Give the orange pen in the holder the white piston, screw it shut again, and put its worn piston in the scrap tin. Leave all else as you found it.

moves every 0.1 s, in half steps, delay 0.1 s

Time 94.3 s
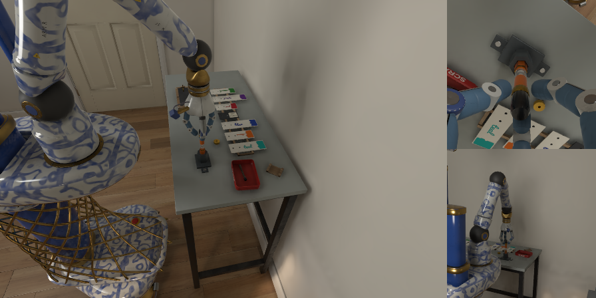C543 R487620401500600500465500594023t500481646i517510646m483510646e431503377

R499500498500392500500
R500500500500392500500
R500500500500392500500e508508468
R500500500499394498500
R502500499500394500500
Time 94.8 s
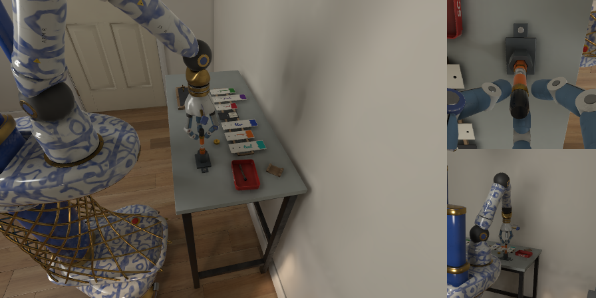C543 R487620401500600500402500519023t500481646i517510646m483510646e433504370

R500500500498400501500t500502500i499499500m501499500e514516456
R499500498500436500500t500504500i497498500m503498500e512516457
R499500498500476500500t500504500
R500500500500496500500t500504500i497498500m503498500
Rt500501500i499499500m501499500
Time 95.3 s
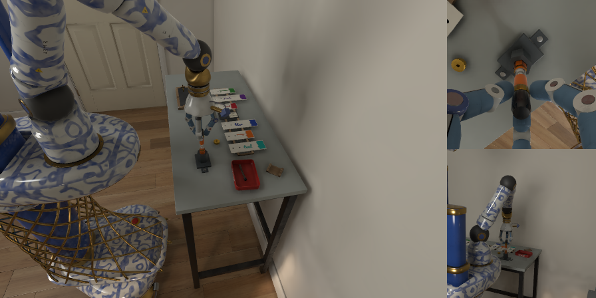C543 R487620400500600500412500452017t500484646i515508646m485509646e435507362

Rt500503498i496498498m503498498
R500500500500500500500t500506497i492496496m507495496
R500500500500508500500t500508497i490494495m510494495
R500498500500546500500t500507497
R498498501500586500500i492495496
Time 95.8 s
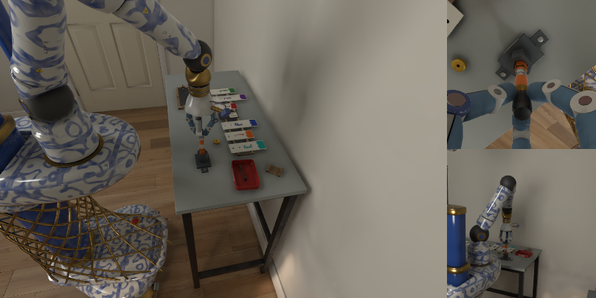C543 R487620400500600500411500454013t500486646i512507645m487507645e435507362

R498500501500606500500
R499500498502610499500
R499498498502610499500
R500498500500610500500
R500500500500612500500
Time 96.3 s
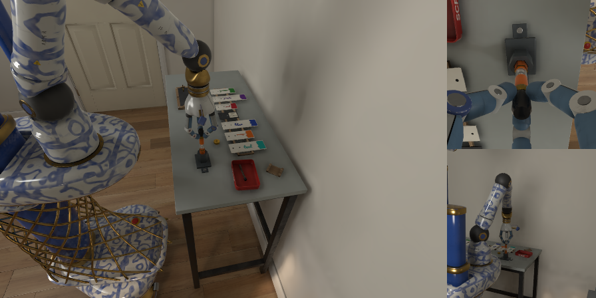C543 R487620400500600500406500534012t500486646i512506646m488507646e433504370

R500500500500610500500
R500498500500610500500
R500498500500610500500
R500500500501610502500
R500500500501610502500
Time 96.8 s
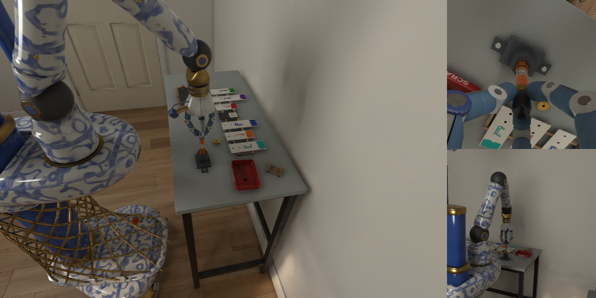C543 R487620400500600500491500600012t500486646i513506646m488507646e431503377

R500498500500612500500i491497495m508494495
R498498501500612500500
R498500501502610499500
R500500500500610500500
R500498500500610500500
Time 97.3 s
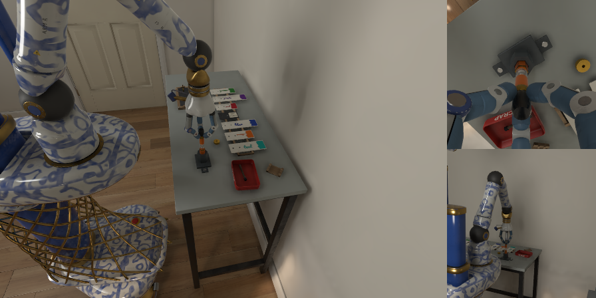C543 R487620400500600500581500559012t500486646i512507645m487507646e430502382

R500500500500610500500
R499500498500610500500i493495496m509495495
R499498498500610500500
R500498500502610499500
R498500501502612499500
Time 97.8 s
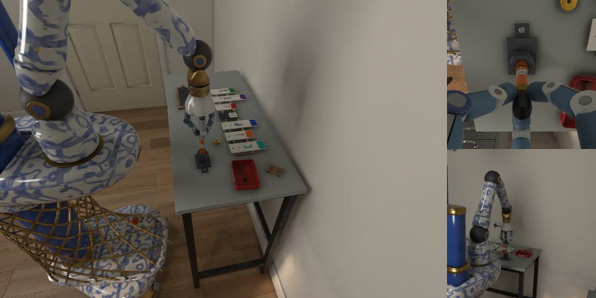C543 R487620400500600500592500461012t500486646i513507645m488507645e429502387

R498500501500612500500
R500498500500610500500
R500498500500610500500
R500500500500610500500
R500500500500610500500i491496496m508495496
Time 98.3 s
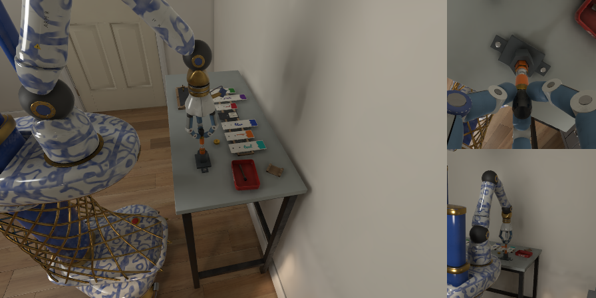C543 R487620400500600500513500401012t500486646i513507645m488507645e428502391

R497498500502610499500
R497500500502610499500
R500500500501610502500
R500500500501610502500
R497500500500604500500t500505497i492498496m505496497
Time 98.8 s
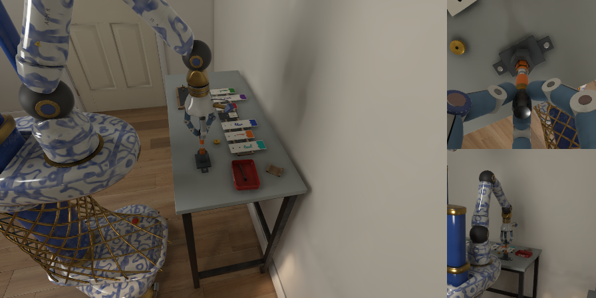C543 R487620400500600500422500438012t500486646i514506646m489507645e427502395

R497500500500566500500t500502499i497500499m501498499
R500500500500526500500t500499500i500502500m498499500
Rt500499500i500503500
Rt500498500i501503500m497500500
Rt500498500i502502500m497501500
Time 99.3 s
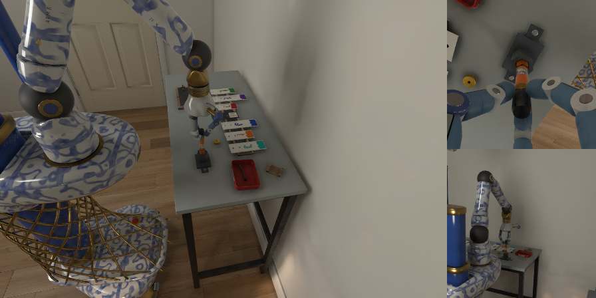C543 R487620400501600500401501484015t500484646i515506646m488508645e427503398

Rm498501500
Rt500498500i501501500m498501500
R500500500500496500500t500497500i502502501m497501501
R500498500500476500500t500496500i502503501m496502501
R500498500498452501500
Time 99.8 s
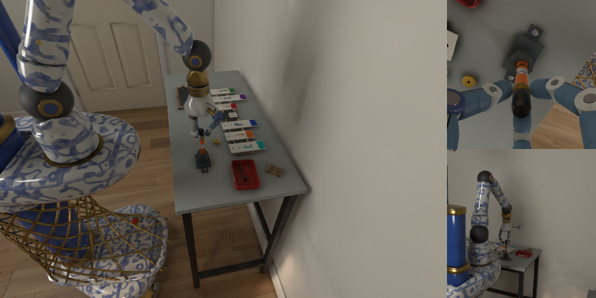C543 R487620400500600500402501483021t500481646i517508646m485509645e427503398

R499500498498430501500
R500500500500416500500
R500498500500410500500
R500498500500408500500m499500500
R500500500500408500500
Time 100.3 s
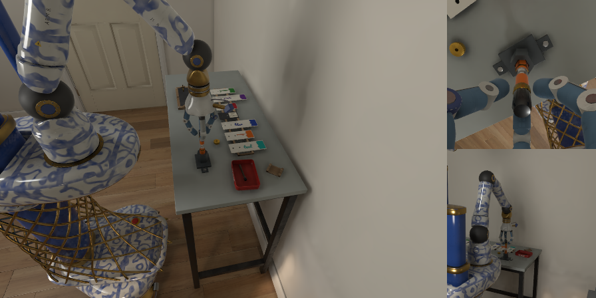C543 R487620400500600500432500426027t500478646i518511647m482511646e427502395

R500500500500408500500
R500498500500412500500
R499498498500422500500
R499500498500450500500
R500500500
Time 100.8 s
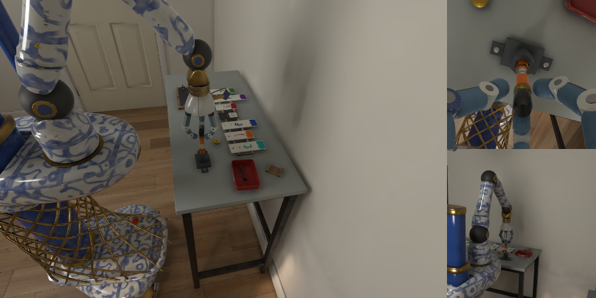C543 R487620400500600500507500400028t500478646i518511647m481511646e428502391

hold
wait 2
Rt500502500i498499500m502499500
Rt500504500i496498500m504498500
hold
Rt500504500i496497500m504498500
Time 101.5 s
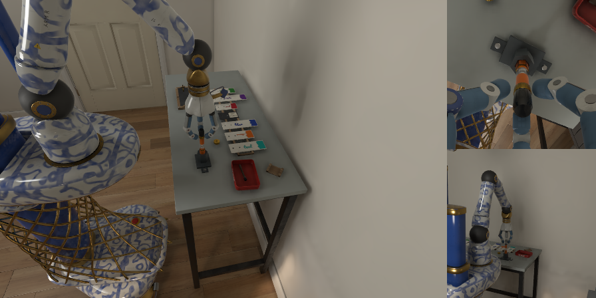C543 R487620400500600500515500401024t500480646i517510647m482510646e428502391

Rt500504500i496497500m504498500
Rt500504500m504498500
Rt500502499i495498497m503498498
Rt500510494i484491490m514491491
Rt500511494i483490489m515491490
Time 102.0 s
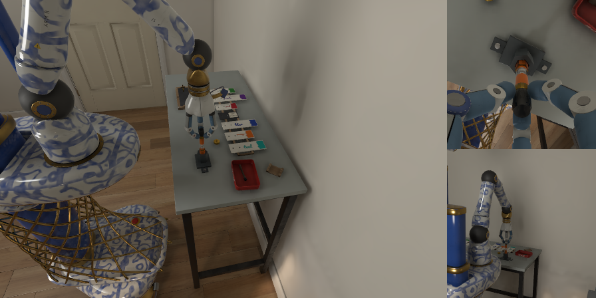C543 R487620400500600500515500401015t500485646i513508647m487508646e428502391

Rt500516491i478488485m520489486
Rt500520488i474485480m524486482
Ri473485480m525485482
R500498500500502500500t500520488m524485482
R500498500500516500500i473485480
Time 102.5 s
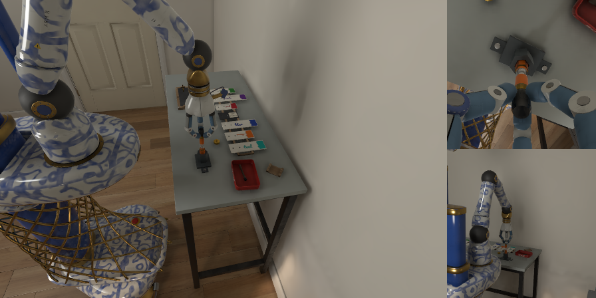C543 R487620400500600500515500401011t500486645i512506645m490507645e428502391

R500498500500528500500
R500498500500528500500m523484482
R498498501500524500500
R498500501500520500500
R499500498500520500500
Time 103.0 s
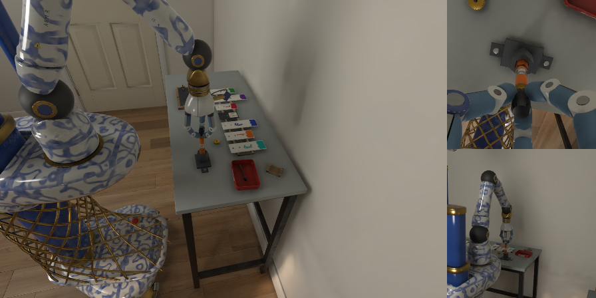C543 R487620400500600500494500400010t500486645i512505645m490508645e428502392

R499498498500520500500
R498498501500520500500
R498500501500518500500i471488480m521483483
R498500501500518500500t500522487i469487477m522482481
R498498501500520500500t500525484i466486473m525480477
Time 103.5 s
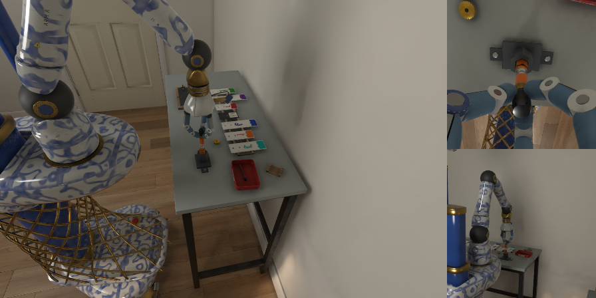C543 R487620400500600500476500403010t500486645i513504645m491508644e427502393

R498498501500520500500t500527481i463485468m528478473
R498500501500520500500t500528480i461484466m529476471
R500498500500520500500m528476471
R500498500501520502500i460485466m527475472
R498498501501520502500
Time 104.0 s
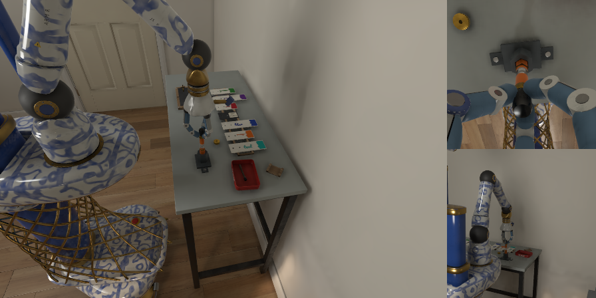C543 R487620400500600499459500409010t500487644i514503645m493509644e427502394

R497498500500520500500t501528481i459487466m526474472
R497498500500520500500
R497498500500514500500
R497498500500508500500
R497498500500508500500t501528480i459488466m525473472
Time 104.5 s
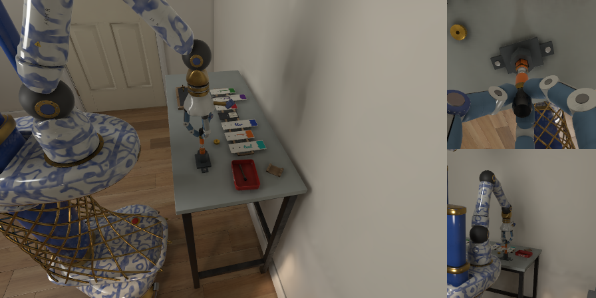C543 R487620400500600500446500416010t500487644i514503645m493508644e427502394

R497498500500508500500
R497498500500508500500
R497498500500506500500t501528480i458489465m524472472
R497498500501506502500t501528480
R497498500501508502500t502528480i458490465
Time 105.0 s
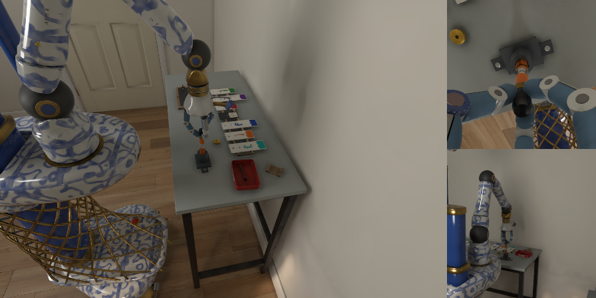C543 R487620400500600500440500420010t500487644i514503645m493508644e427502395

R497498500500508500500t502528480m524472472
R497498500500506500500t502528480i458490465m524471472
R497498500500506500500t502528480
R497500500500508500500t502528480m524471472
R497500500500508500500t502528480i457490464
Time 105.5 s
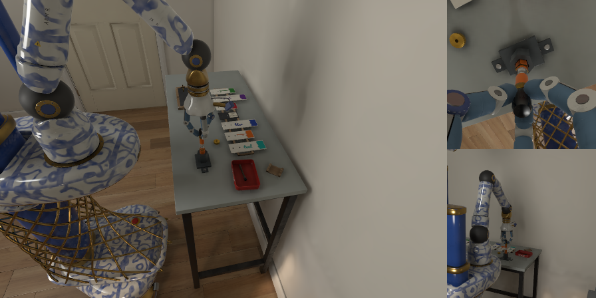C543 R487620400500600500436500423009t500487644i514504645m492507644e427502395

R497498500501508502500t502528480i458490465m524471472
R497498500501508502500t502528480
R500500500499498498500t502528480i457490465
Rt502528480i457491465m523470472
R500500500500498500500t502528480m523470471
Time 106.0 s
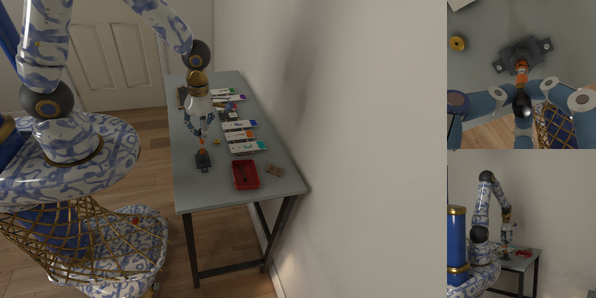C543 R487620400501600499434500425009t500487644i513504645m492507644e427502395

Rt502528480
Rt502528480i457490464
Rt501517491i472490482m518482485
Rt500502499i497499499m502498499
Rt500499500i500501500m499500500
R500500500t500499500i500502500m498500500
Rt500499499i500502499
Rt500498499i501502499m498500499
Rt500493500i505506500m492503500
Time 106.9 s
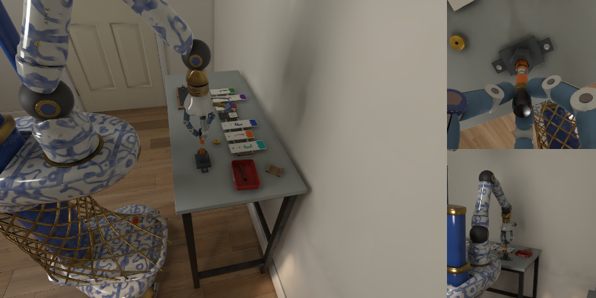C543 R487620400501600500434500425015t500484645i516505646m490509645e427502395

Rt500492501i506507500m490503501
Rt500495502i504505501m492502502
hold
Ri500501501
hold
Rt500499500
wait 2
R499482498500494500500t500495500i504503500m495503500
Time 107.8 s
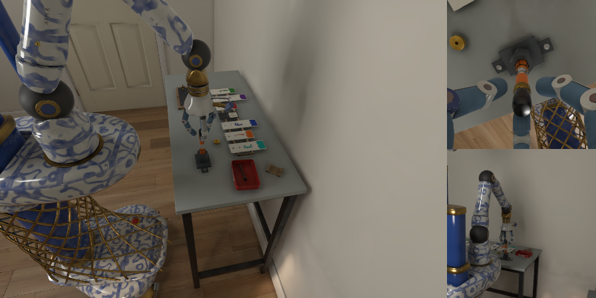C543 R487620400501600500434500425032t500476646i521512647m480512646e427502395

R499460498500486500500t500497500i503502500m496502500
R497440500502478496500t500493500i507504500m493504500
R496430498503472490500t500489500i510505500m490505500
R493426498501468479500
R490432497503468468500i505503500
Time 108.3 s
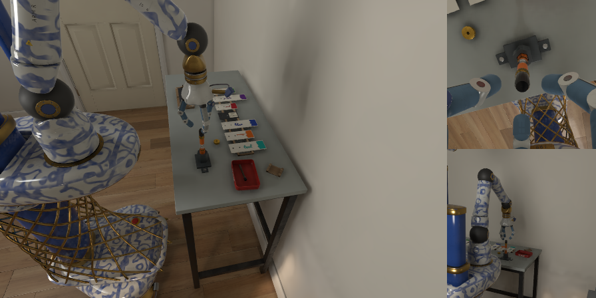C543 R487609400504600501446503416048t500467647i528516647m473516646e418498390

R488440497501470466500
R490450497499476470500
R494464499498482478500
R496476498499488486500
R499488498499494493500
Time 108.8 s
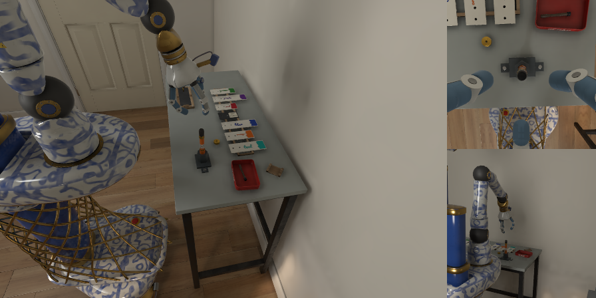C543 R485594400530595506471515406060t500462646i533519647m467519646e397494379

R500496500500498497500
hold
hold
hold
hold
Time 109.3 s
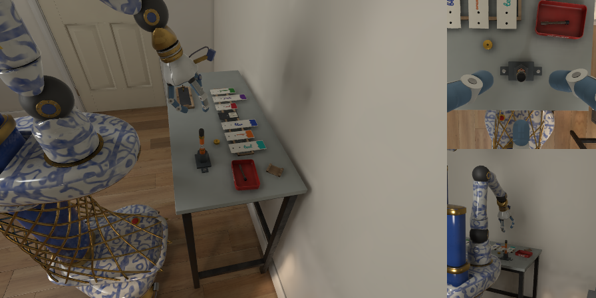C543 R485592400533594507474516405060t500462646i533519647m467519646e394494378

hold
hold
hold
hold
hold
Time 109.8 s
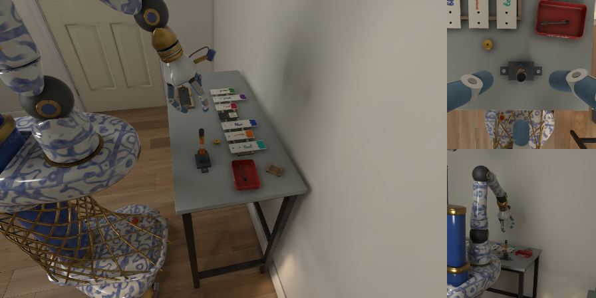C543 R485592400533594507474516405060t500462646i533519647m467519646e394494378

done
